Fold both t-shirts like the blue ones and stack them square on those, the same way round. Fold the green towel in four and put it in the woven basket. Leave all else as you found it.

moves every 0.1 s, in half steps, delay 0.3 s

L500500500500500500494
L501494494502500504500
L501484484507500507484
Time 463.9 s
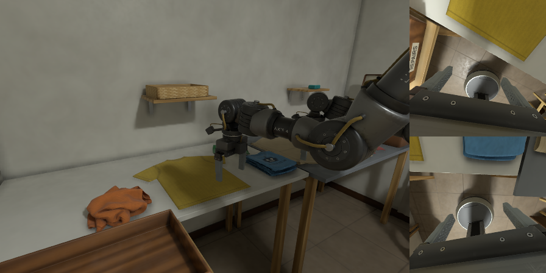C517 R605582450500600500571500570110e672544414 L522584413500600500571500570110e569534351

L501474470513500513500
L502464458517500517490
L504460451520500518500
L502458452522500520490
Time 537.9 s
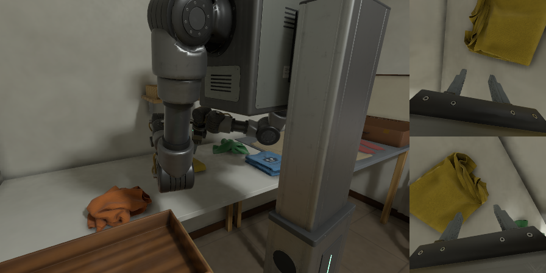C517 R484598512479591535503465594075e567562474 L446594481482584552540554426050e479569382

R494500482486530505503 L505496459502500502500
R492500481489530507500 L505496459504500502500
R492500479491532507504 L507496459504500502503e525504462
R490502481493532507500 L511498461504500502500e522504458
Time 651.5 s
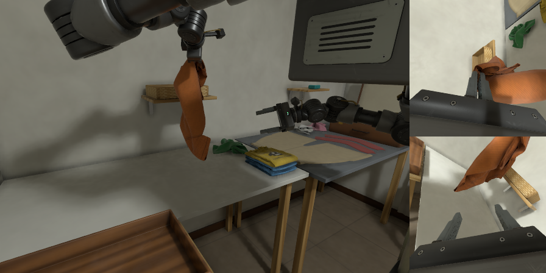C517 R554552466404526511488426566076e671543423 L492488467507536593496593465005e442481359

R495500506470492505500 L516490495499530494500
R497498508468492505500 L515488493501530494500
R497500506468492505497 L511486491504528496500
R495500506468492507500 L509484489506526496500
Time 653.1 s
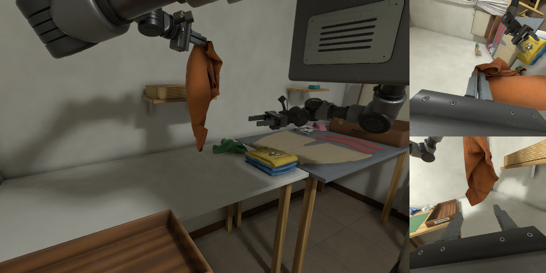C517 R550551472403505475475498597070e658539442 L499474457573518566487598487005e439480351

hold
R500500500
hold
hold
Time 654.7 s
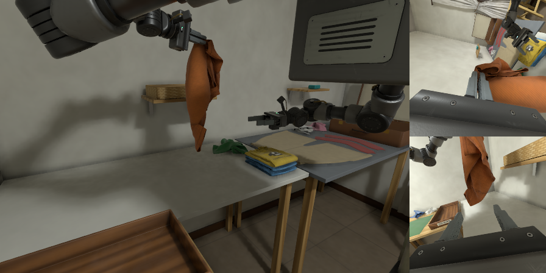C517 R550551472403503474474500597070e657539443 L499474457573517566487598488005e439480350

hold
hold
hold
hold
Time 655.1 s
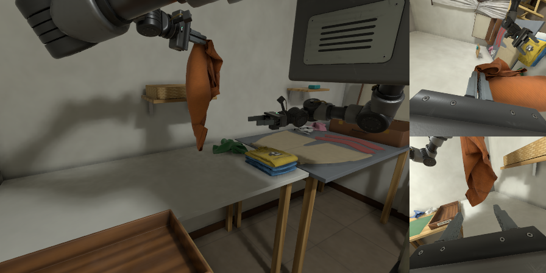C517 R550551472403503474474500597070e657539443 L499474457573517566487598488005e439480350

hold
hold
hold
hold
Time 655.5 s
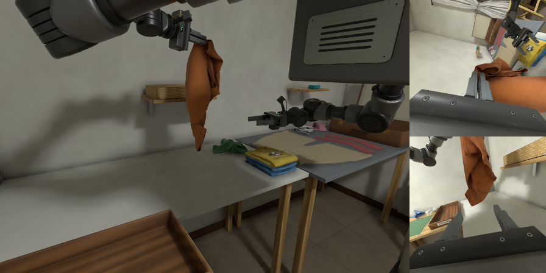C517 R550551472403503474474500597070e657539443 L499474457573517566487598488005e439480350

R508502505506500496500 L514504505500498502500
R519504514511500489500 L529510512500496502500
R530506522519498482500 L548520520498494502500
R536506527522498478497 L558526525498494500500
R541508531526498476500 L563530529498494502500
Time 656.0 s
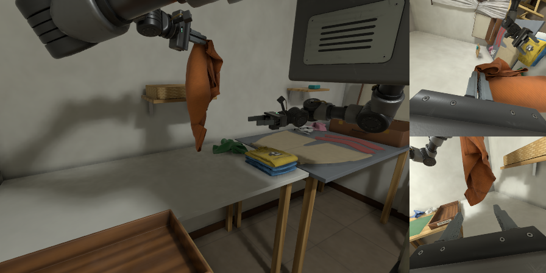C517 R551552473403506475475498597070e659538444 L500475458573518566487598488005e440481352

R539508531526498476500 L559532527500492502500e519520533
R539508529526498476500 L554534523500492502500
R539508529524500476500e524474520 L552536522498492502500
R539508529524500476500 L552538522498494502500
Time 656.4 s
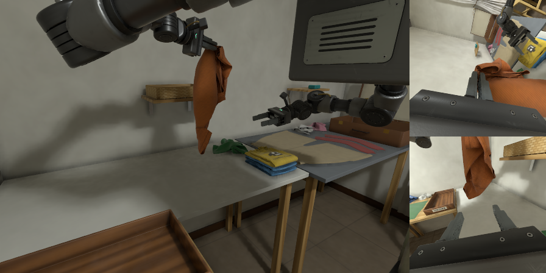C517 R559553479406525476472487595067e666532450 L512480463570519569486598486005e444485359

R539510529524498476496 L552538522498494502500
R541510531526498476500 L548544522498494502500
R541510529526498476500 L546548522498494502500
R539508529526500476500 L544550520500494502500
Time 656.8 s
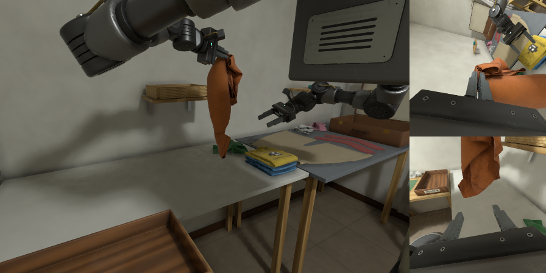C517 R566555485412544482468475592063e670526454 L522487468566521572486598485005e449491365

R539508529526500476500 L544552518500494502500
R541508529526498474500 L540556519498494502500
R538508527524498476497 L536554519
R530506524518500480500 L531546513498496502500
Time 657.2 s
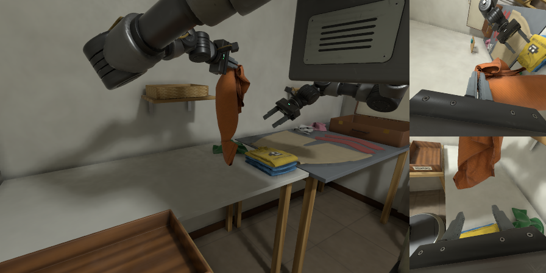C517 R575557491421561491463465586063e675520458 L532498472563523574485597483005e455498371

R521506514513500487500 L521536508
R509502509509500491500 L506532501
R500502504505502494500 L496540496498500500500
R494504503503504494500 L485552493498500502500
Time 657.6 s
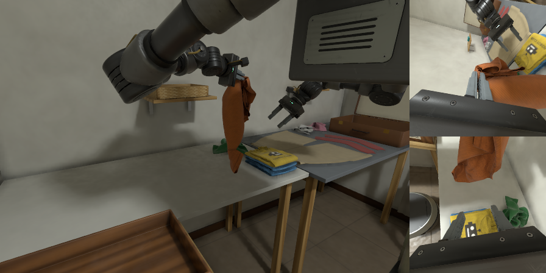C517 R582559496432573500456459580060e677516460 L539508476560524576485597481005e461505373

R492506501503504492500 L481564490496500504500
R492506501503504490500 L477564486496500504500
R490504501505504490497 L470558482496500504500
R490504501505504492500 L462552477494500504500
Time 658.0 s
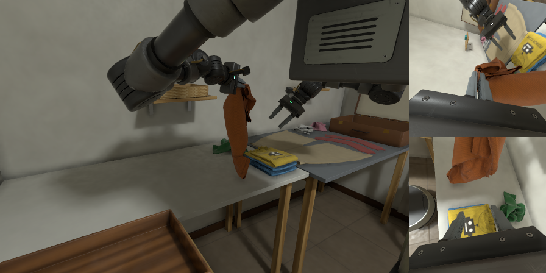C517 R582560497435576504455458579060e676516461 L538517475560526576484597480005e462509370

R488506501505506492500e485496511 L456546474494500504500
R488506499503506490500e485492515 L447542472494500504500
R486506499503504490500e483492517 L443540471494500504500
R486508499503504492500e479498514 L439538469494500504500
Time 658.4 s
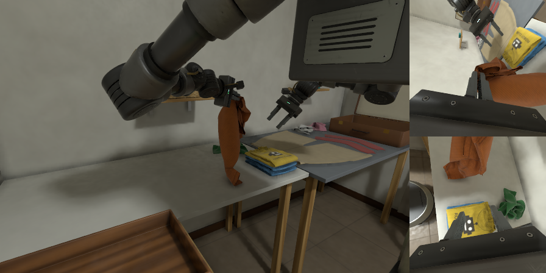C517 R580561497441580508454458579057e673516463 L531529471559530575481595476005e459511363

R486508499505504492500e477502510 L439538467494500504500
R484506497505504492500e475498512 L441540469494500504500
R484506497503504492497e475494514 L445542471493500507500
R482508498503504492497e473494516 L449544472493500507500
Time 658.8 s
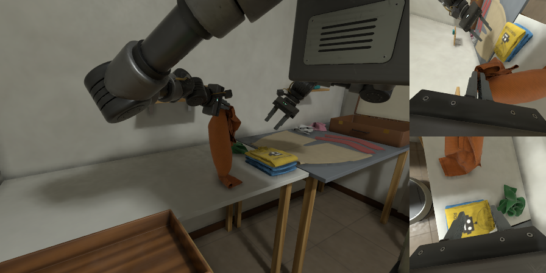C517 R577562497446584512455459579057e669515466 L519537465558535574479594473005e454510355

R482510498503504492500e471494517 L449546472493498507500
R478510496503504492500e467494517 L449548472493498507500
R475508494501504492500e465494515 L452546474492498505500
R473508492503504492500e461490517 L452548474492498505500
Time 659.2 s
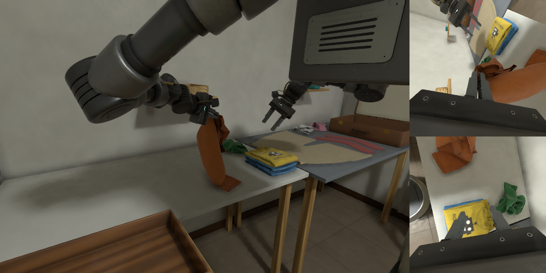C517 R574564497452586516454460579054e664514469 L508546459556540572475592468005e451509348

R471508492503504492500e462486521 L452550474493498507500
R471508492503504492500e460482524 L452550474493498507500
R469510491503504492500e456482522 L452550474493498507500
R467510489503504492500e452482520 L452550476493498507500
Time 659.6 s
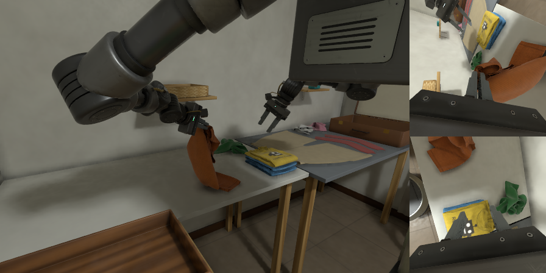C517 R568566496458588519454461580054e656512473 L498555454554546571473589463005e450509344

R467510489503504492500e451484518 L452550474493498507500
R473508492501502494500e459484516 L452550474492498505500
R481506494502502496500e471488511 L458546476492498505500
L473532484494498504500
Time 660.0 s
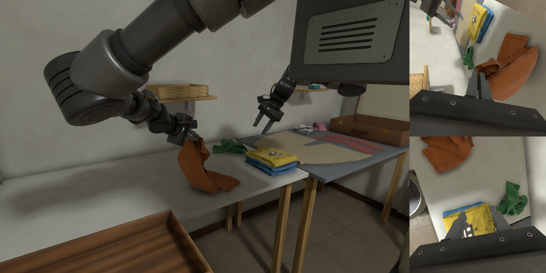C517 R562568494464590523454461580054e647509477 L488566449551552569469586459005e449508341

R498500498500500498500
hold
hold
hold
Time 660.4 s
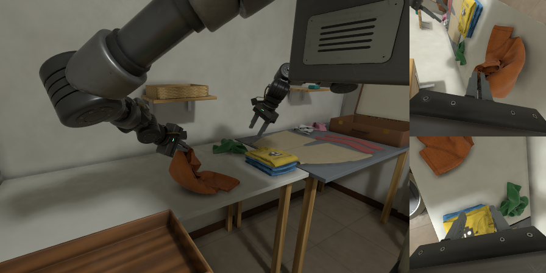C517 R558569493466591524454462580054e643507478 L481574445548556568468583455005e449509340

hold
hold
hold
hold
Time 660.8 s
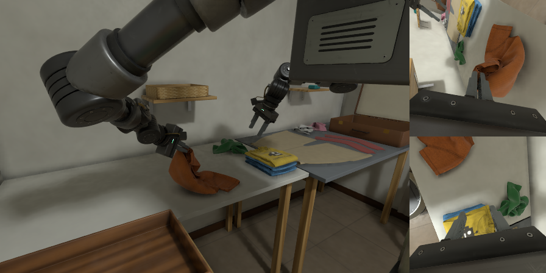C517 R558569493467591524454462580054e643507478 L481574445548556568467583455005e449509340

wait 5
R492504497 L492510495498500500500
R483510493498504500500 L479522488496498502500
R473516490498506498500 L466536481494496504500
R465518489498506498500 L458546478493496507500
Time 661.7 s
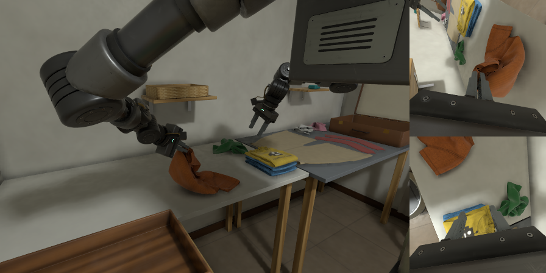C517 R558569493467591524454462580054e642507478 L481574445548556567468583454005e449509340

R461520489498508498500 L456550474491496507500
R463522489496508498500 L454550474491496507500
R463520489496508498500 L454548476491496507500
R463520489498508498500 L454548476493496507500
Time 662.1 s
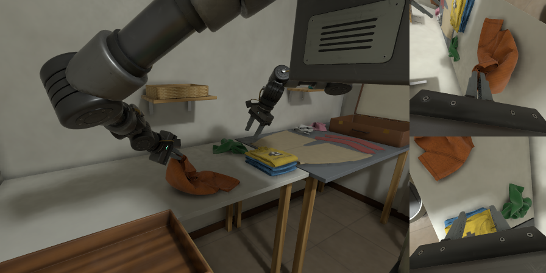C517 R552573491469592523457464583054e635510477 L473583440544561566466579450005e449509339

R463520487498508498500 L454548476491496507500
R463520487498506496500 L454548474490496505500
R463520487496506496500 L452546474490496505500
R463520489496508498500 L454546474491496507500
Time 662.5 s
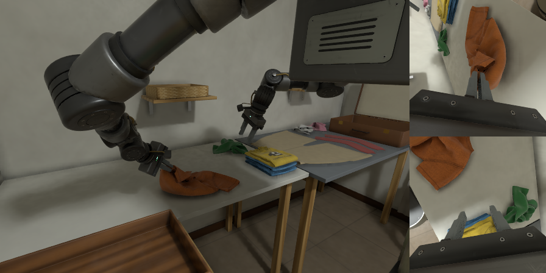C517 R544577489471593523462467586054e626512475 L464593435540566563464575444005e450510340

R463520489498508498500 L454548474491496507500
R463520489498508498500 L454544476493496507500
R471516490 L462536479492498505500
R479510494498504500500 L473526486494498504500
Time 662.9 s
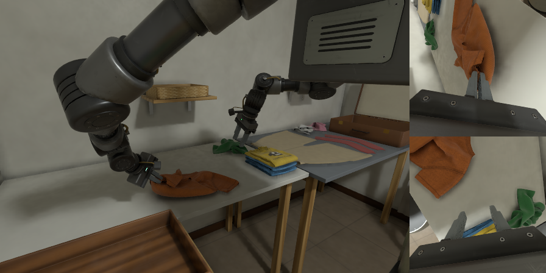C517 R536581486474594522465470589054e616513472 L454602430536571560463570439005e452512344

R490504497 L485514493
hold
hold
hold
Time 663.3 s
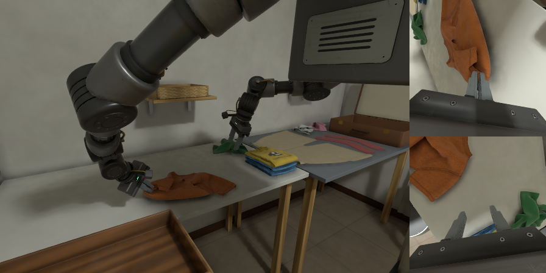C517 R532584485476595521468471590054e611514470 L448608427533574558462567436005e454513347

hold
hold
hold
R500500500500502500500 L502496502500500500511
R500502500498506500500 L504494506500500500523
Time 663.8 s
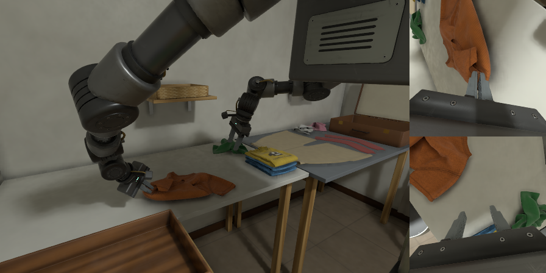C517 R532584485475595521468471590054e611514470 L448608427533574558462567436005e454513347

R498502498498508502500 L505492508
R498502498498510502497 L505490510500500500516
R498504498496512502500 L502484504
R498504498496512502500 L500480496
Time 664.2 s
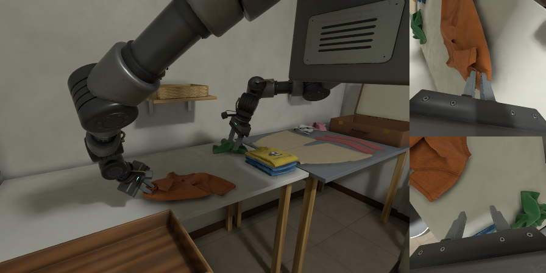C517 R532584485476595521470472591054e611514470 L448607427533574558462567436025e453513347

R498504498496512502500 L493474487
R498504500498510502500 L488468481498500500500
R498504500498510502500 L486464477494494501500
R498502500496510502500 L486464475490486503506
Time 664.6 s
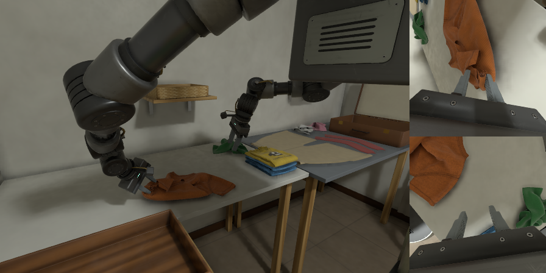C517 R531585484476595521478473594051e610515469 L449604428533574558462567436034e451511344

R498502498496512502500 L486464477486476505500
R498502498496512502500 L490462481484470503507
R498504498498512502500 L495466492484466495500e484476479
R498504500498512502500 L498474504485466489500
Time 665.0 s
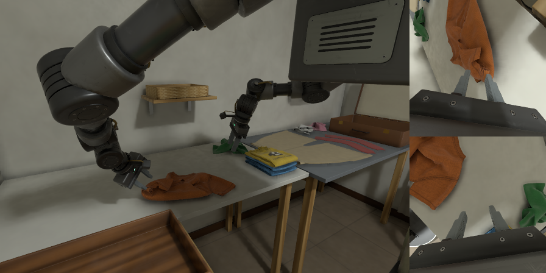C517 R530586484476595521486475596051e609516468 L446597423528578556466563430039e446506335

R498504500496510502500 L501480514487466487500
R498504502496510502500 L502484518487466487500
R498504500496510502500 L504484522487464487500
R498504498498512502500 L504482526487464487503
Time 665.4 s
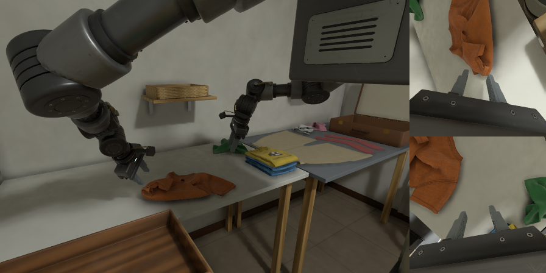C517 R530586484476595521494477597051e609517467 L445591422518583553486555418041e444502332

R498502498498512502500 L507484530487464487500
R498502498496512502500 L505486532487466487500
R498504500496510502500 L507488532487466487500
R498504500496510502500 L507488534487464487500
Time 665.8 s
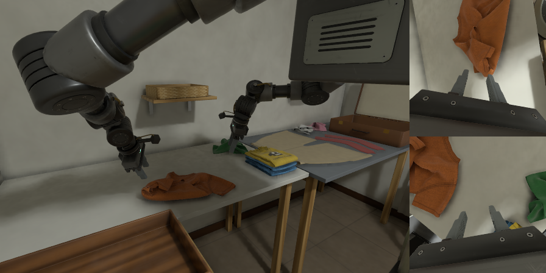C517 R529587484476595521502479598051e608518466 L445587427513586549513548413044e445502337

R498504498498512502500 L509490533487464487500
R498502498498512502500 L509492533487464487503
R498504498496510502500 L511494531487464487500
R498502500496510502500 L511494533487464487500
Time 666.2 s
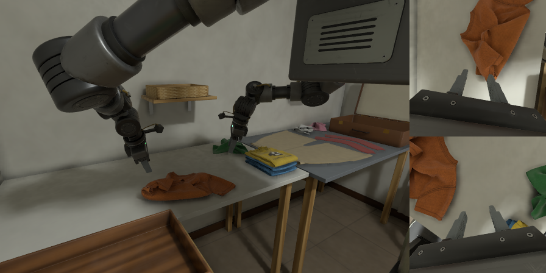C517 R529588484477595520510482598051e608519465 L447585433509589544539537416044e447503346

R498504500496512502500 L513498531487464487500
R498504500496512502500 L515498529489464489500
R498504498496512502500 L516498527493462491500
R498502498498510502497 L516500527495462490500
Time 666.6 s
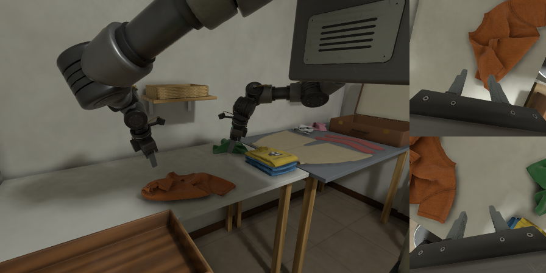C517 R528588484477595520518484597051e608519464 L449584440508592538562525426047e450503356

R498502498498510502500 L520500526497462492500
R498502500498512502497 L522500528497462492500
R498504500496512502500 L525502530497462492500
R498504498496510502500 L527502530497460492500
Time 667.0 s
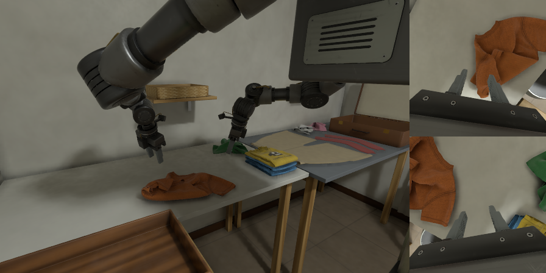C517 R528589484477595520526487596048e607520463 L452584446505594535581516444047e454505363

R498504500496510502500 L531502531497460492500
R498504498496512502500 L531504531495460492500
R498504498496512502500 L533504531497462492500
R498504498498512502500 L533504533497462492500
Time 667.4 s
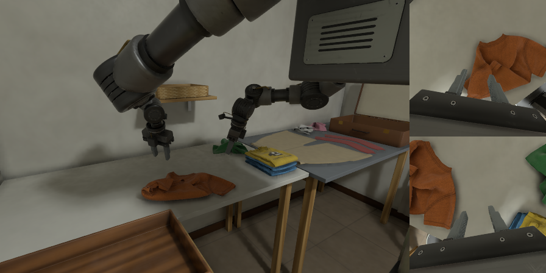C517 R527590483477595519533489594048e607521462 L457584452501594534594511469047e460508368

R498502500498510502500 L535506531497460492500
R498502498498510502500 L535506533497462492500
R498502500496508500500 L530506526497470492500
R500502498498506500500 L522504518498478496500
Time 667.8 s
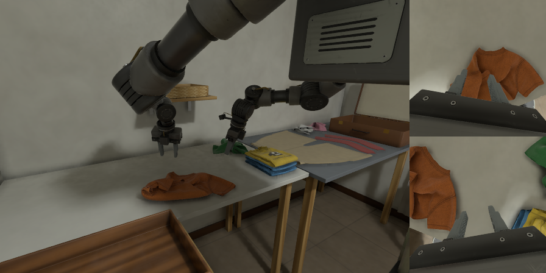C517 R527591483477595519542492591048e606522461 L463585458497595531600504495047e467509376

L511502509
R500500500500502500500 L504502502500496500500
hold
R500500500
